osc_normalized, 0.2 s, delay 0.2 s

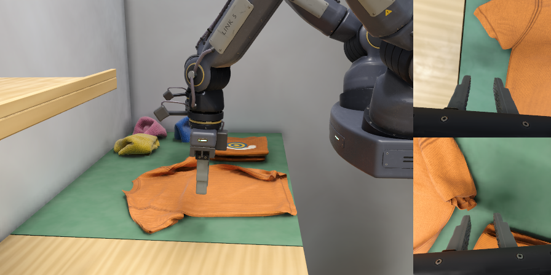R 544 -177 854, 0 0 -100, 42 -91 0, 34. L 473 260 881, 7 1 -100, 6 -100 0, 34. Base. Camera 355 1081 1192, 13 -96 -25, -99 -12 -2

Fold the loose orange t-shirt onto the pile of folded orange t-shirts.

[0.003, -0.003, 0.004, -0.001, 0.001, 0.030, 0.33, 0.000, 0.000, 0.000, 0.000, 0.000, 0.000, 0.39, 0.000, 0.000, 0.000]
